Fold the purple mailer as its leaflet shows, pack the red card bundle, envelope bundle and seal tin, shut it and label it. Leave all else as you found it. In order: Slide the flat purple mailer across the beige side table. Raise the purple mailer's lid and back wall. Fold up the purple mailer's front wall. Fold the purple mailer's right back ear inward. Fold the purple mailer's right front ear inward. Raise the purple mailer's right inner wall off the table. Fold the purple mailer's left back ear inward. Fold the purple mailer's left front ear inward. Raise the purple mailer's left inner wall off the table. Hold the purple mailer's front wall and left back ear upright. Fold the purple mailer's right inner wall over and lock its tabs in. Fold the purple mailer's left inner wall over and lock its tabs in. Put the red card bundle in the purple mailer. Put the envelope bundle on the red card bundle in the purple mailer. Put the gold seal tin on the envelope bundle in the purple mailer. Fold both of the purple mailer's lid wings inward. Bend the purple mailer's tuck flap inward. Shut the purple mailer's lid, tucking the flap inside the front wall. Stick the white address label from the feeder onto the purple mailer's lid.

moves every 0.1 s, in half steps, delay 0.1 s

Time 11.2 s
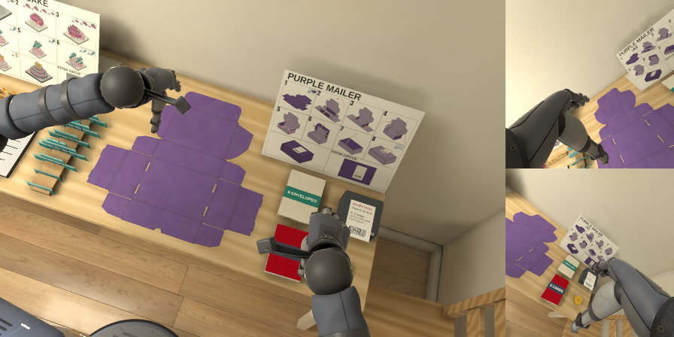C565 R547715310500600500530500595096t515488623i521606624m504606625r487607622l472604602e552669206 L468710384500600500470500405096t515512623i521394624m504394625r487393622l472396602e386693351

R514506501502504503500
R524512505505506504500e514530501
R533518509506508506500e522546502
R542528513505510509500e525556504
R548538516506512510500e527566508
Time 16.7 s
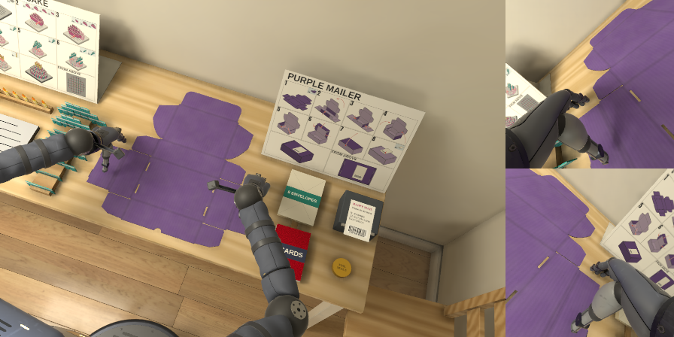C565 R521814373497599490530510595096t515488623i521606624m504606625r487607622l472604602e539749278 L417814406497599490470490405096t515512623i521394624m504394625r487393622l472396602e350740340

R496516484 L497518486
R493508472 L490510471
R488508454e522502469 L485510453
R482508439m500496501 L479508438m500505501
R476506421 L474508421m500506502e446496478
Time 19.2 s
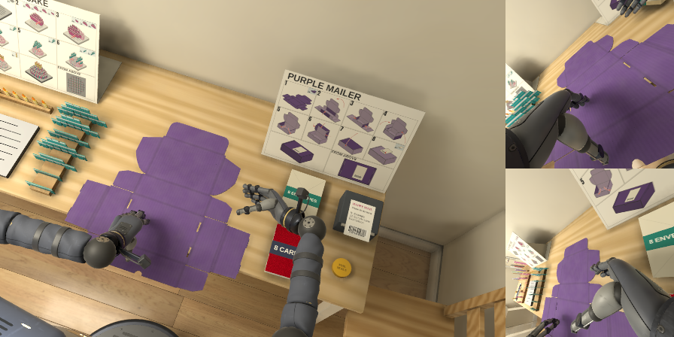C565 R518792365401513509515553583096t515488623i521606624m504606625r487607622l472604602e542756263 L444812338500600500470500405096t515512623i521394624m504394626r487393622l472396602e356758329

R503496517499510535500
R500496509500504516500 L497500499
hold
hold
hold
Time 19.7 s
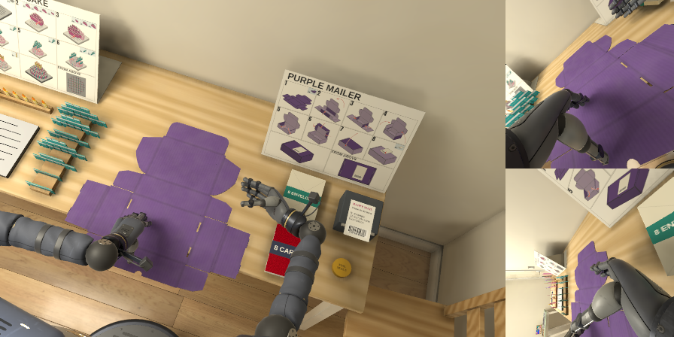C565 R519790368402490515507556583096t515488623i521606624m504606625r487607622l472604602e535760269 L445813337500600500470500405096t515512623i521394624m504394626r487393622l472396602e357759329

hold
R498502501 L500512500
R498506501 L498524501
R497508502 L498526501502500499500
R497508502 L497522499506500499500
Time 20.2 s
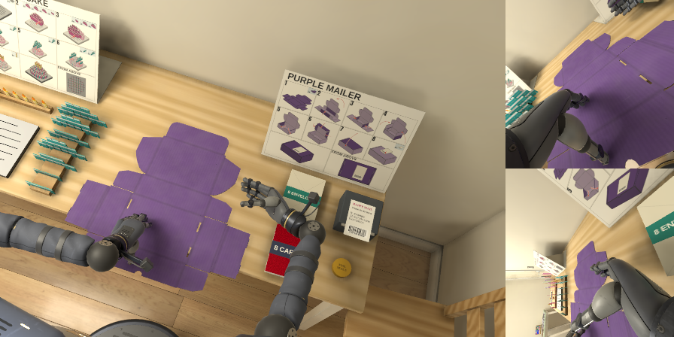C565 R519791368402490515507556582096t515488623i521606624m504606625r487607622l472604602e535760270 L445816337500600500470500405096t515512623i521394624m504394626r487393622l472396602e357760328

R497508502 L497516495518500495500
R497510504 L495516491527500491500e495516482
R496512505 L497514490534500490500e495518480
R494510506 L498514492535500489500e498520476
R494508506 L496516493537500488500e500522475
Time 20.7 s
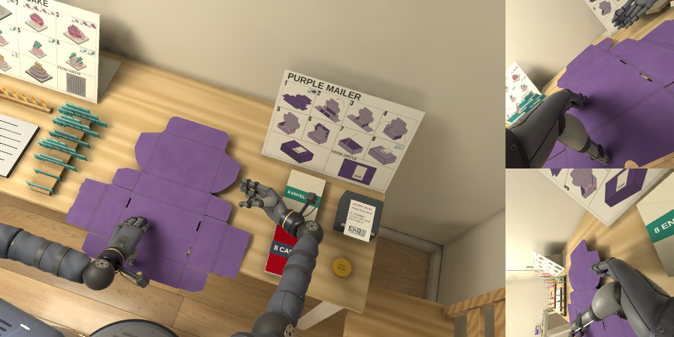C565 R518793369402490515507556583096t515488623i521606624m504606625r487607622l472604602e533760272 L445818337508596525471527408096t515512623i521394624m504394625r487393622l472396602e356764323

R494506506 L496516493535500489500
R492506507 L497516495535500489500m500499500
R483504510 L498516497531500489500
R453500518 L499512498519500494500
R421500526 L498508501508500498500m501501500
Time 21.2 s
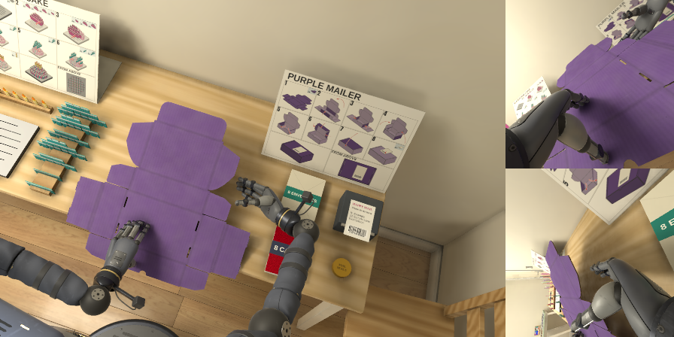C565 R515795371402490516507556583096t515488623i521606624m504606625r487607622l472604602e532760273 L444820336516585550475553419096t515511623i521394624m504392625r487393622l472396602e357769318

R408498529
R412496527 Lt501502500
R442486512 Lm501502501
R474476499500502500500
R494466490e525498472 L501504502494500501500
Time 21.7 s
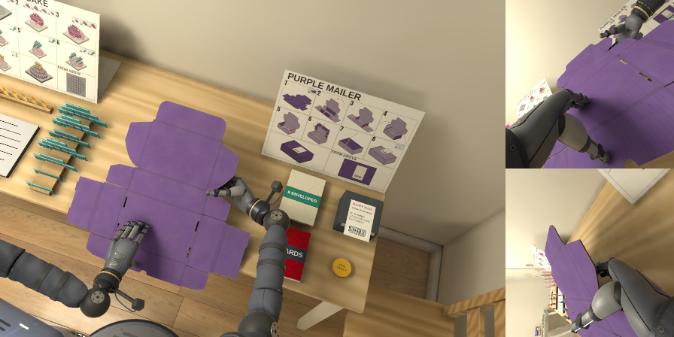C565 R495791376402490516508556583096t515488623i521606624m504606625r487607622l472604602e527765271 L444820336516584552475555420096t515512623i521394624m504393625r487393622l472396602e357769317

R497464486 L502502503487500505500
R498470488502500499500 L501500506481502506500t501502499m500503501
R496480489 L501500506477502508500e496484518
R496488489506500499500 L502502508473500509500m501503501
R497494486508500498500 L500502509469500511500
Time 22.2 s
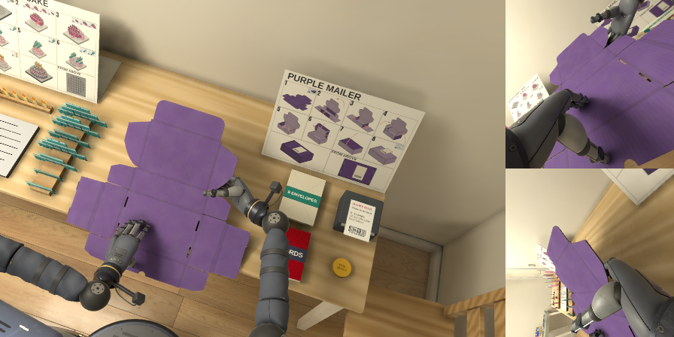C565 R493785372402491516509554584096t515488623i521606624m504606625r487607622l472604602e532765264 L444819336512591539473541413096t515513622i521394624m503393625r487393622l472396602e356767320

R495498482510500497500 L500502509467500511500m501503502
R493502479510500497500 L501502511465500511500t500499501
R492508474510500497500i500498501 L501504511459500514500t499499501e502476529
R489510469511498496500 L501508511457502513500m501503502
R486506459519498494500 L502508508465502511500
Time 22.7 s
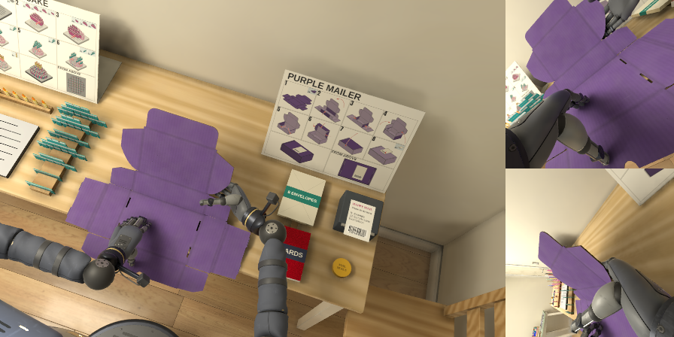C565 R492785366402492515510547588096t515488623i521607624m504606625r487607622l472604602e531768259 L445817337504599515471516406096t515513623i521394624m504394625r487393622l472396602e357763324

R483502450527500491500i501498501 L500510504474502508500
R479500434535500489500 L498514501m502501501
R476498424541500486500i501498501 L497516499490500503500t500498501
R474508421542500485500
R475518422540500489500e460528426
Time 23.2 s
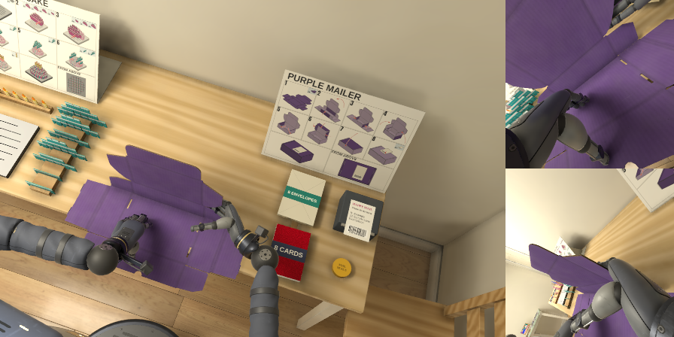C565 R487786350401498514513518597096t515488623i522605624m504606625r487607621l471606601e528774243 L445817337501600504470504405096t515513623i521394624m504395625r487393622l472396602e357761327

R474528425538498490500i499500500 Lm501500502
R475534431535498489500i499501500l501498501
R479534443529500490500l502497502 Lt501498501
R485528460520498495500 Lm501499501
R495504498501498502500 Lm501497501
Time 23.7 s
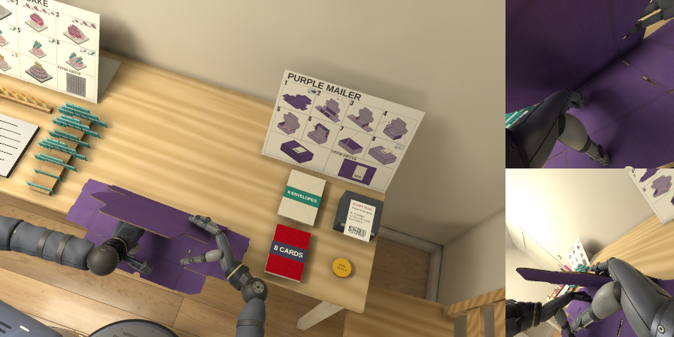C565 R481793332401503514514486598096t515488623i521604625m504606625r488607622l471607600e516780226 L445817337501600504470504405096t515512623i521394624m505396626r487393622l472396602e357761327

R508480539481498506500l502495503
R517464571466498510500 Lm501496501
R522464588458498515500l502496502 Lt501500500
R527474602450500517500 Lm500495501
R533488608447500516500l500499501e558458598
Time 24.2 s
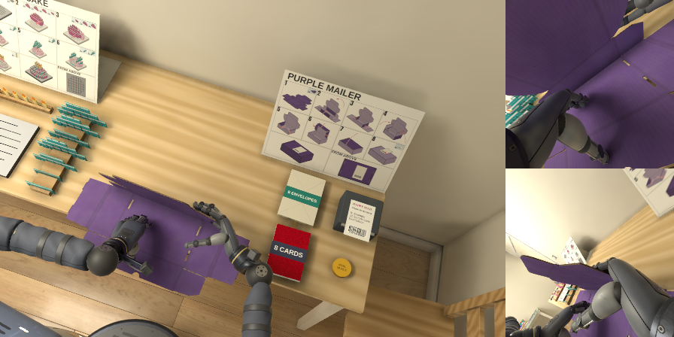C565 R485786347401497513512515598096t515488623i521604625m504606625r488607622l474602603e525776239 L445817337501600504470504405096t515512623i521394624m505396626r487393622l472396602e357761327

R532502606449500515500l500498501 Lt501500500m500494500
R535514595452502513500l499501500 Lm500494500
R550520557468502509500l499503498
R574518518484502504500 L497516504m500493500
R603518492494500501500l499504498 L499506503
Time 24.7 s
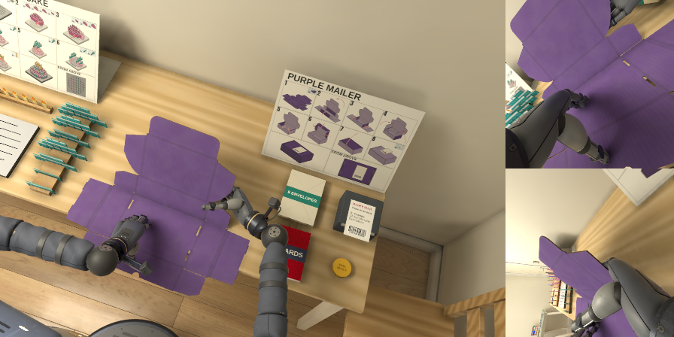C565 R495788365401492515509547588096t515488623i521604625m504606625r488607622l473601604e531768258 L445817337501600504470504405096t515512623i521394624m505396626r487393622l472396602e357761327

R616512485497500499500 L499496503m499492500
R582508491 L498488505
R535502496500500500500 L499482503t500501500m499500499
L497486499m500504500
L498494497t499500500m500505500
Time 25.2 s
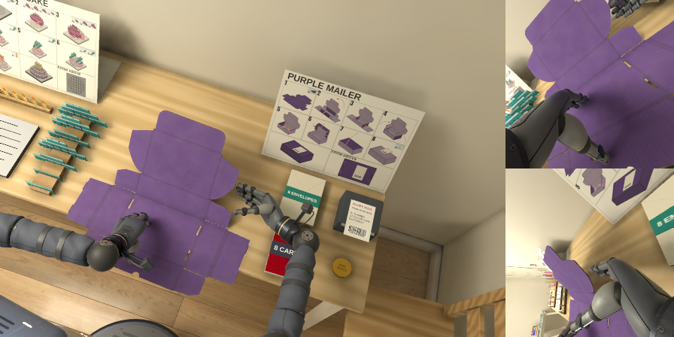C565 R515791363402492515509549587096t515488623i521604625m504606625r488607622l472604602e535764261 L445814338500600501470501405096t516513623i521394624m504389625r487393622l472396602e357760328

R499500498
hold
hold
hold
hold
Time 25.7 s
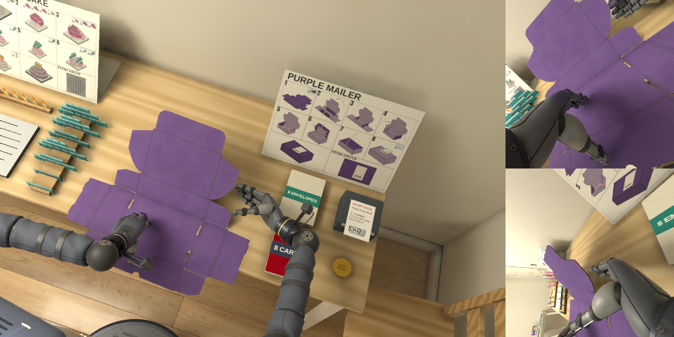C565 R515791363402492515509549587096t515488623i521604625m504606625r488607622l472604602e535764261 L445814337500600500470500405096t515512623i521394624m504393625r487393622l472396602e357760328

hold
Rm500499500
Ri499502499m500485500r500492501l500498501
Ri496502499m500453485r500462496l501480507
Ri495502499m501446465r502438471l505449498
Rm503461454r502448451l507439471
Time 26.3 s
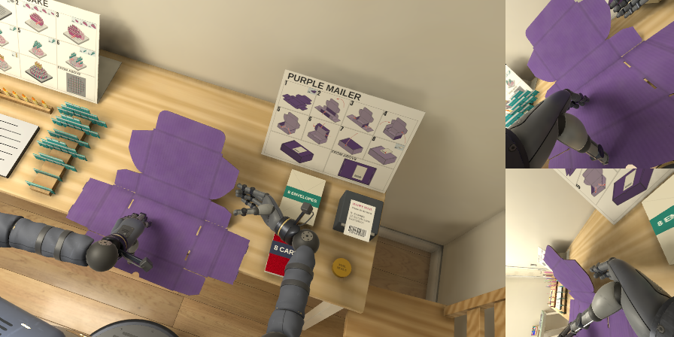C565 R515791363402492515509549587090t515488623i519603625m504583623r487591622l473598605e535764261 L445814337500600500470500405096t515512623i521394624m504393625r487393622l472396602e357760328

Rm502484466r503476453l504462454
Rl501488464
Rl500500486
Rr500500498
R498496488508496486500t500503501i500497501r500501498l501501496 L501500506500514500500t500497501i500502501m500501500r500502500l500501501
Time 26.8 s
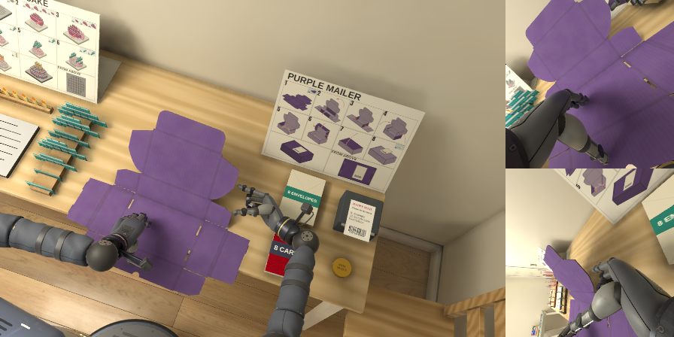C565 R515791363402492515509549587072t515488623i515605624m506543575r490540567l478538563e535764261 L445814337500600500470500405096t515512623i521394624m504393625r487393622l472396602e357760328

R494490462524490461500t500514503i500487503m500500498r500500497e528492452 L503498517500540500500t500490503i500505502m500503501e473464522
R491486439538484437500t500504501i500496501m499500500r500500499e542486424 L505496529500566500500t500498501i500501500m500501500r500503500l500502501e460440534
R485484424548478422500t500504501i500494501m499500500e545478408 L508494535500584500500t500488503i500507502m500505500e456426541
R481482417551476419500t500511502i500486501m500500498r500501499l500500498 L506494536500592500500t500501500i500501500m500502500r500503500e466418542
R482482419548480422500t500503501i500497501m501500500r500500501l500499500 L506494536500594500500t500498501i500498500m500499500l500501501e485408547
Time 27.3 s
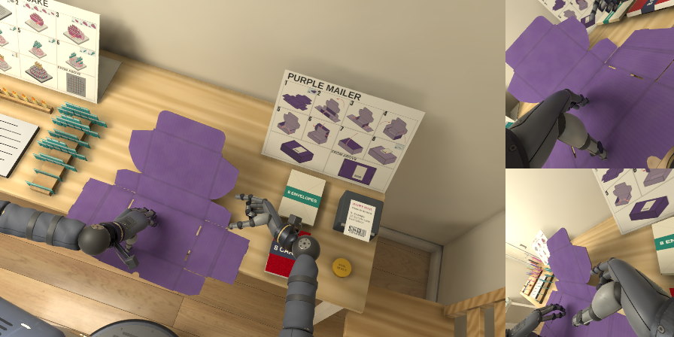C565 R513790351405529507514521597060t515495625i515597626m506543574r490540565l479539559e542761246 L446814342499600500433500426092t515505625i521401626m504396626r488397622l472398603e350749334

R482486423541484431500t500511501i500491501m501500498r500500499l500500499 L506494536499588498500t500490501i500501500m500501500r500503500l500502501
R483490438531492448500t500495498i500505498m500500502r500500501l500500501 L508492530499568498500t500501500i500497499m500500499
R487494452523498464500 L506494522499550498500t500486501i500505501m500505500
R489496460518500471500t500495498 L504498519500542500500t500507498i500499499m500503500l500499500e536442528
R487498461517502472500t500505500i500494500m500500499 L502498520500538500500t500496500i500503500m500503500r500502500l500502501e529460518
